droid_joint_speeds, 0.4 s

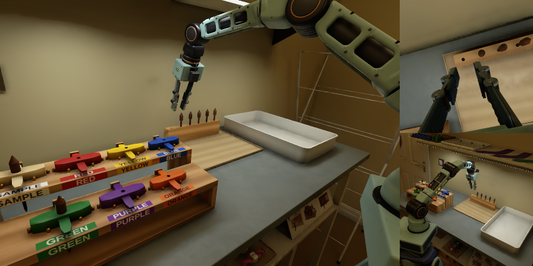R joints 25 52 19 54 -20 57 13, 741 -216 190, 32 -11 -94, -35 -94 -1, 32. Torso joints 386. Base. Camera 224 499 409, 46 -81 -36, -85 -52 7

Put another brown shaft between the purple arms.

[0.06, 0.27, 0.00, -0.41, 0.03, 0.13, -0.20, 0.77, 0.000, 0.000, 0.000, 0.000]
